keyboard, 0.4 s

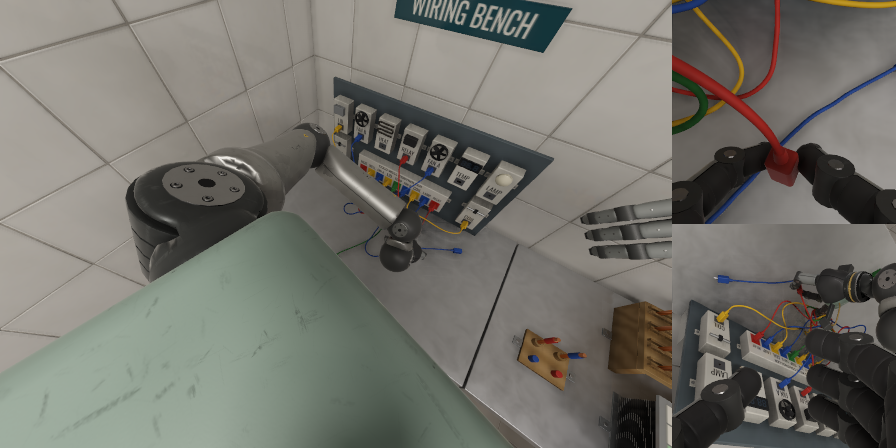R 391 276 161, -25 89 37, -96 -18 -20, 27, tips 0 -23 145, 23 21 146, 0 21 146, -23 21 146. L 243 656 338, 44 75 50, 77 -3 -64, 9, tips 0 16 144, 23 -87 140, 0 -11 145, -23 -79 145. Base. Camera 1574, 0 84 54, 100 0 0

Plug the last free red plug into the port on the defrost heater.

R> x1 L> d1 r1 s1 q2 x9 index 0 3 2
